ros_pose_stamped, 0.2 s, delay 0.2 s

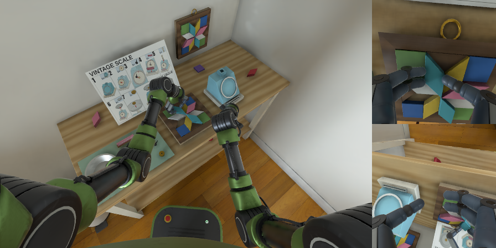R 593 -140 891, 42 7 -91, -73 62 -29, 33, tips 0 -26 130, 12 25 131, -12 25 131. L 658 93 840, 0 -1 -100, 63 -78 1, 27, tips 0 22 128, 12 -22 130, -12 -22 131. Base. Camera 102 5 1621, 51 4 -86, 7 -100 0
right_pose: {position: {x: 0.5928, y: -0.1396, z: 0.8908}, orientation: {x: -0.429, y: 0.877, z: -0.064, w: 0.208}}
right_gripper: {position: 0.0331}
right_thumb: {thumb_x: 0.0000, thumb_y: -0.0256, thumb_z: 0.1295}
right_index: {index_x: 0.0115, index_y: 0.0246, index_z: 0.1309}
right_middle: {middle_x: -0.0115, middle_y: 0.0246, middle_z: 0.1308}
left_pose: {position: {x: 0.6579, y: 0.0930, z: 0.8404}, orientation: {x: 0.943, y: 0.332, z: -0.003, w: 0.005}}
left_gripper: {position: 0.0272}
left_thumb: {thumb_x: 0.0000, thumb_y: 0.0222, thumb_z: 0.1285}
left_index: {index_x: 0.0115, index_y: -0.0221, index_z: 0.1304}
left_middle: {middle_x: -0.0115, middle_y: -0.0221, middle_z: 0.1308}
base: {forward: 0.0000, left: 0.0000, turn_left: 0.000}

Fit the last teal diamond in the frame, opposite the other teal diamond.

right_pose: {position: {x: 0.5927, y: -0.1396, z: 0.8908}, orientation: {x: -0.429, y: 0.877, z: -0.064, w: 0.209}}
right_gripper: {position: 0.0334}
right_thumb: {thumb_x: 0.0000, thumb_y: -0.0258, thumb_z: 0.1296}
right_index: {index_x: 0.0115, index_y: 0.0241, index_z: 0.1309}
right_middle: {middle_x: -0.0115, middle_y: 0.0241, middle_z: 0.1307}
left_pose: {position: {x: 0.6576, y: 0.0948, z: 0.8483}, orientation: {x: 0.943, y: 0.332, z: -0.003, w: 0.005}}
left_gripper: {position: 0.0319}
left_thumb: {thumb_x: 0.0000, thumb_y: 0.0254, thumb_z: 0.1294}
left_index: {index_x: 0.0115, index_y: -0.0240, index_z: 0.1304}
left_middle: {middle_x: -0.0115, middle_y: -0.0239, middle_z: 0.1308}
base: {forward: 0.0002, left: -0.0001, turn_left: 0.000}
